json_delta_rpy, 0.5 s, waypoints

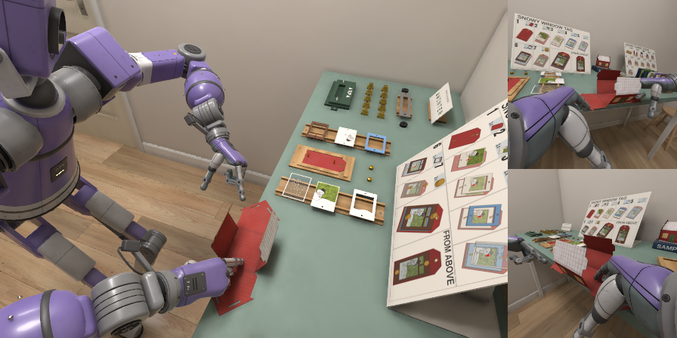R 525 -76 4, -14 57 -81, 89 43 15, 68, tips 15 -12 123, 15 100 125, 6 43 75, -10 40 66. L 454 113 16, 4 -71 -71, -99 6 -12, 71, tips 15 12 123, 15 -104 124, 6 -44 74, -10 -40 66. Base. Camera 713 -340 581, -26 68 -69, 93 36 0

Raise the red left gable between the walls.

{"right": {"position": {"x": -1.6, "y": -0.6, "z": -6.8}, "rotation": {"roll": -0.6, "pitch": 1.7, "yaw": 0.5}, "grip": 0.69, "thumb": {"thumb_x": 0.5, "thumb_y": 0.4, "thumb_z": 0.1}, "index": {"index_x": -3.0, "index_y": -4.8, "index_z": 0.3}, "middle": {"middle_x": 0.0, "middle_y": 0.0, "middle_z": -0.1}, "ring": {"ring_x": 0.0, "ring_y": 0.0, "ring_z": -0.1}}, "left": {"position": {"x": 1.0, "y": -0.2, "z": -0.5}, "rotation": {"roll": 0.2, "pitch": 0.1, "yaw": 0.1}, "index": {"index_x": -0.3, "index_y": -1.4, "index_z": -0.6}, "middle": {"middle_x": 0.0, "middle_y": 0.0, "middle_z": -0.1}, "ring": {"ring_x": 0.0, "ring_y": 0.0, "ring_z": -0.1}}, "base": {"forward": 0.0, "left": -0.2, "turn_left": 0.0}}
